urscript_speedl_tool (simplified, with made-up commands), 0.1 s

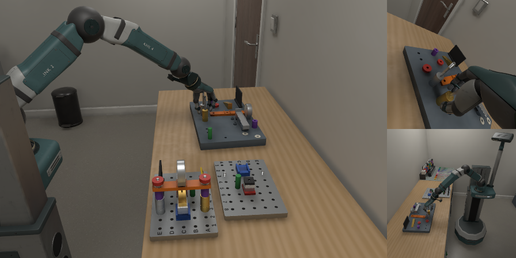R 35 513 1156, 3 100 2, 81 -3 59, 33, tips 15 23 124, 21 71 125, 4 71 125. Base. Camera 596, -1 46 89, 100 2 0

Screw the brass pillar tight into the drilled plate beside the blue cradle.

speedl(in_tool([0.000, -0.001, 0.010, 0.00, 0.00, 0.00]), a=5)
rq_move(167)
set_thumb([0.000, 0.000, 0.000])
set_index([0.000, 0.000, 0.000])
set_middle([0.000, 0.000, 0.000])
set_base([0.000, 0.000, 0.00])
